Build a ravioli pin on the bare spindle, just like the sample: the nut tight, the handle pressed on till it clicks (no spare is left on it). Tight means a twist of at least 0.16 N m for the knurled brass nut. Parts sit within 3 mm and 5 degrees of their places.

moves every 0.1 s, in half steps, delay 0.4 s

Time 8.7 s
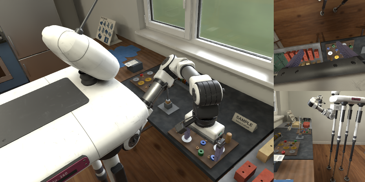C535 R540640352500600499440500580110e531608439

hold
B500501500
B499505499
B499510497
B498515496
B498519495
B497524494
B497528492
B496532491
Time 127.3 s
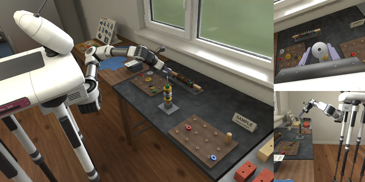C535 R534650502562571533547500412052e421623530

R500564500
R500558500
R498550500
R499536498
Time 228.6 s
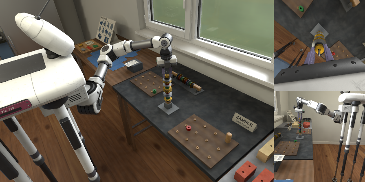C535 R533660501500600500600500491029e447621525

R502500500500604502500e500492498
R500500500500588502500
R500500500500572500500
R500500500500564500500
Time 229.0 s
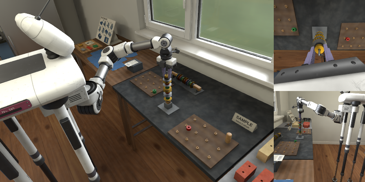C535 R532660501500600500565500424029e448625526

R500500500500564500500e499492498
R500500498500564500500e493478494
R500500500500560500500
R500500500500540500500
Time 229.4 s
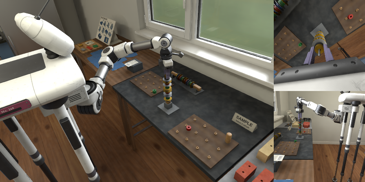C535 R533661501500600500506500400029e448625526

hold
hold
hold
R500500500500544502500
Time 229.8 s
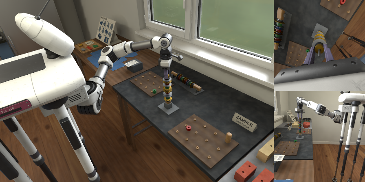C535 R533661501500600500463501407030e447623526

R500500500500582502500e500496498
R500500500500566500500
Re497488497
hold
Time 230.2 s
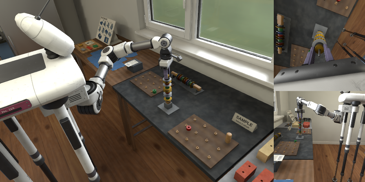C535 R533661501501600500457501410029e448624526

hold
R500500500500504500515
R500500500500504500510
hold
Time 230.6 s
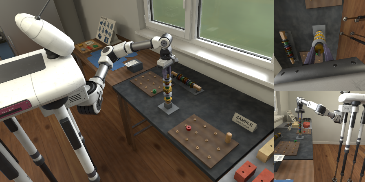C535 R533661501500600500426500433028e447623526

hold
hold
hold
R500496500
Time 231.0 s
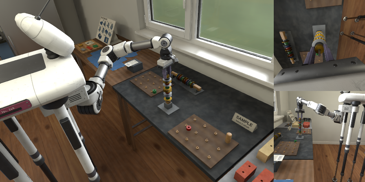C535 R533661501500600500426500433036e447623526

R500476498
R505456495
R520454474497502497503
R540470452493506496500
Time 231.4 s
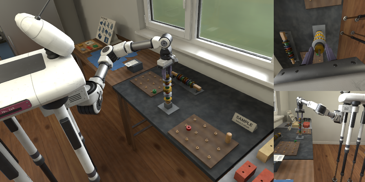C535 R533661501500600500425500434038e447623526

R555506433489508493500
R563536422487508493500
R564548418487508493495
R566548419488510491500
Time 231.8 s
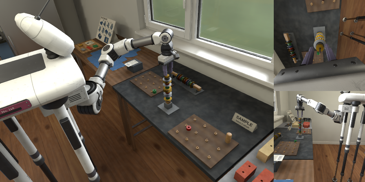C535 R535653497502600498424500435038e450620524

R564550418488510491500
R564550418488508491505
R566548419488508491500
R566550419488510491500
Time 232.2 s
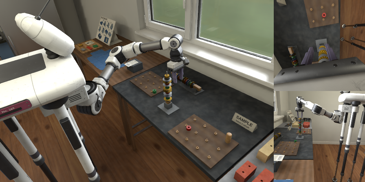C535 R548659481506599490420498440041e462624520

R564550418488510491500
R564548418488508491500
R564548420487508493500
R564548418488508491500
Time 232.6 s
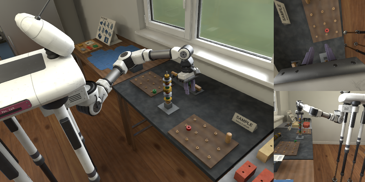C535 R562670464510598480416498445036e474631515

R566550419488510491500
R566550419488510491500
R565548421486510491500
R564546420486508491500
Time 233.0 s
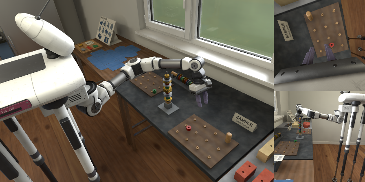C535 R575680447513595471413497451036e486639506

R561546424488508491500
R555546431490508491500
R543538448491506494500
R528526466
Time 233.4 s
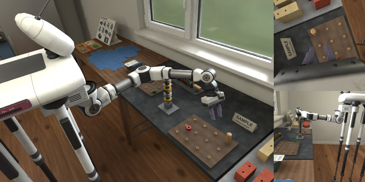C535 R589690430516591461409498458036e497647494

R514512483497500497500
R505504495499500498500
hold
hold
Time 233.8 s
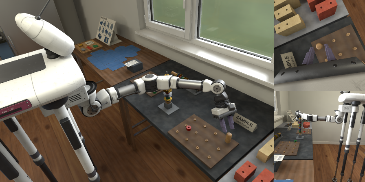C535 R599699416518587454407499463036e505655481

R501514496
R502528492
R501538494
R500540498
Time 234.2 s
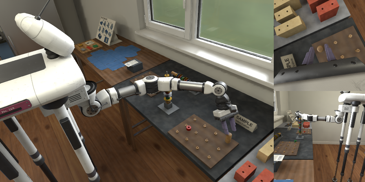C535 R600700415519587453407500463036e506656478

R500536500
R500530500
R500518500
hold
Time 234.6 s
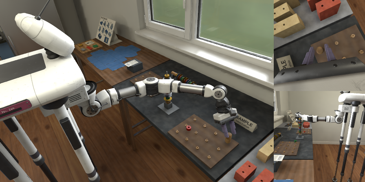C535 R600706414519587454407500463036e506658478

R500500500
R500500500500500500481
hold
hold
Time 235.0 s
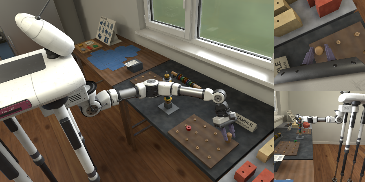C535 R600711414519587454407500463036e506661477

hold
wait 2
R500494500
R500474500
R497450503
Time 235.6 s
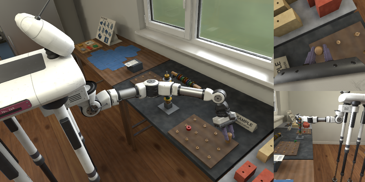C535 R600711414519587454407500463025e506661477

R486428517500496500500
R470418534500492500500
R453422553500488500500
R440432564500486500500
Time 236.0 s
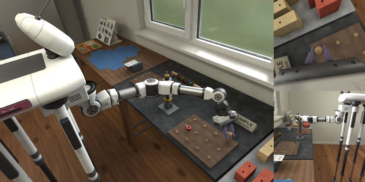C535 R600708414519587454407500463025e506660477

R434438571500486500500
R434440573500484502500
R434440573500484502500
R434440573500484502500
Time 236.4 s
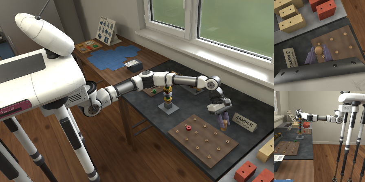C535 R593692422522587455410501456025e501653488

R434440573500484502500
R434440573500484502500
R434440573500484500500
R434440573500484500500
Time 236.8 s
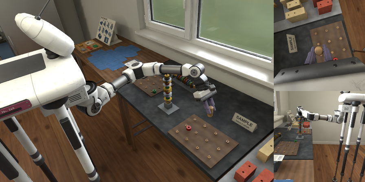C535 R579679437528586458416501446025e488646506

R434440573500484502500
R434440573500484502500
R434440573500484500500
R434440573500484500500e426486526
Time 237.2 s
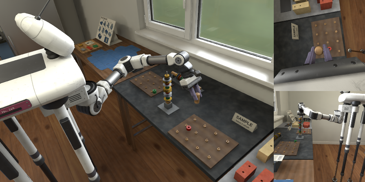C535 R565667453532586461423501436025e472640518

R436438573500484502500e425484522
R436440573500484502500e426484518
R436446580500482500500e423484515
R439456585500482500500
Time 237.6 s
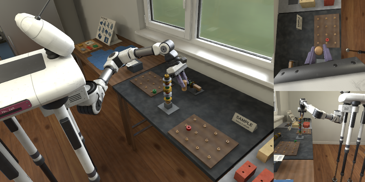C535 R551654468537586466431501428025e455634526

R448472591500486502500
R457486591500490502500
R468498575500492500500
R480500553
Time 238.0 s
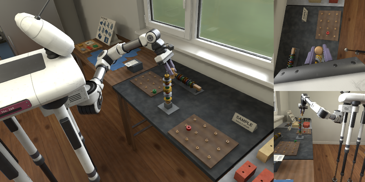C535 R538642484541586470441501419025e439631530

R491502529
R498500510
R500500500500498500500
hold
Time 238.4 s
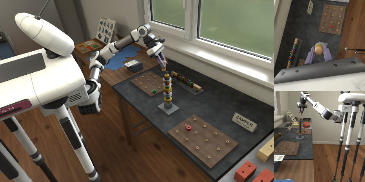C535 R529639501543586473447500415025e427632532

R500500500
R504500499
R518500492
R531502482
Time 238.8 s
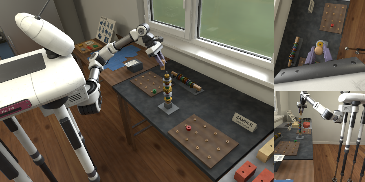C535 R529639503543586474447500415025e425633532

R529508482
R517516488
R507520496
R502522499
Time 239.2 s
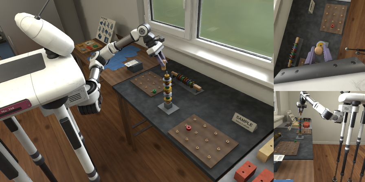C535 R531639502543586473447500415025e426633532

R500528500
R500534500
R500530500
R500524500
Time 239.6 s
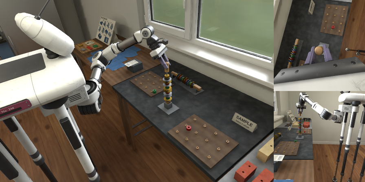C535 R534643500543586474447500415025e430633532

R500514500
hold
hold
R502502500
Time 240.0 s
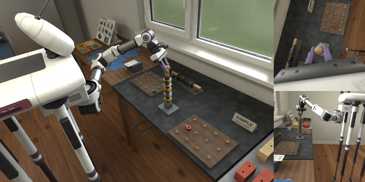C535 R534649500543586474447500415025e429637533

R502498500
R502496500
hold
hold
R500498500
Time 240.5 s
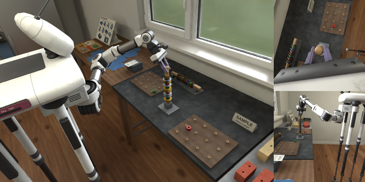C535 R534649500543586473447500415025e428637533

R500500500500500500525
hold
hold
hold
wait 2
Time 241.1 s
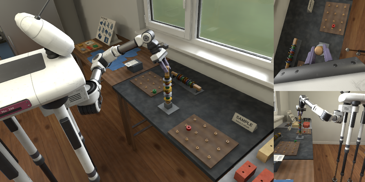C535 R535649500543586473448500415025e429637533

R500498500
R500476500
R495452497
R469444483
R440452468
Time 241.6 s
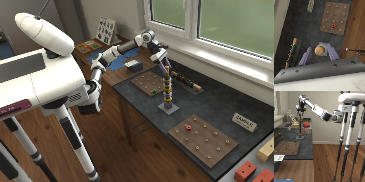C535 R535649500543586473447500415050e429637533

R419468459
R414484456
R428496463
R449498472
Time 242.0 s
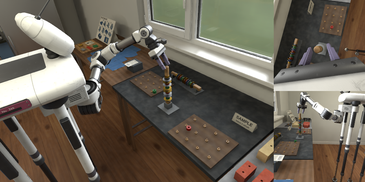C535 R530640498543586473447500415050e428633532

R473500485
hold
hold
hold
